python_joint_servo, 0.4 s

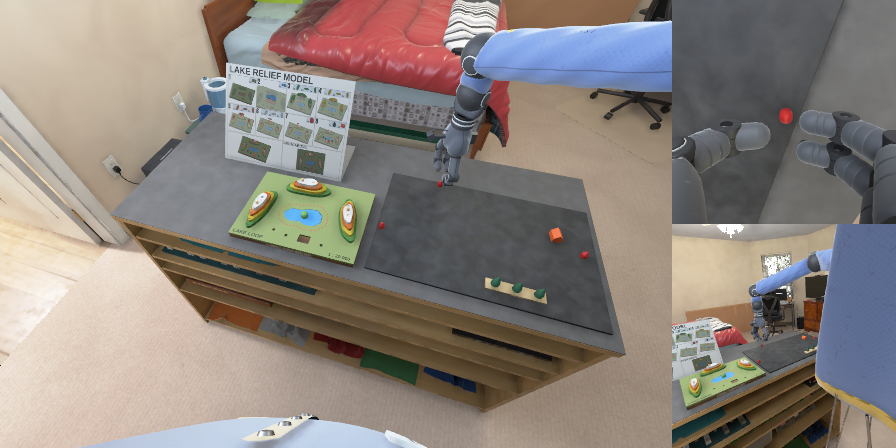R joints 96 24 -116 76 -68 12 134, 909 -169 56, -1 1 -100, 99 14 -1, 24, tips 0 -24 158, 15 23 160, -15 23 160. Torso joints 775. Base. Camera 133 8 724, 61 13 -78, 20 -98 -1
arm.servo_j([1.683, 0.415, -2.027, 1.319, -1.193, 0.206, 2.345])
arm.gripper.move(0.024)
arm.move_thumb(0.000, -0.024, 0.158)
arm.move_index(0.015, 0.023, 0.160)
arm.move_middle(-0.015, 0.023, 0.160)
torso.move(0.775)
base.move(0.000, 0.000, 0.000)

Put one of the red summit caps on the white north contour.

arm.servo_j([1.677, 0.416, -2.027, 1.324, -1.186, 0.189, 2.351])
arm.gripper.move(0.025)
arm.move_thumb(0.000, -0.024, 0.159)
base.move(0.000, 0.000, -0.001)
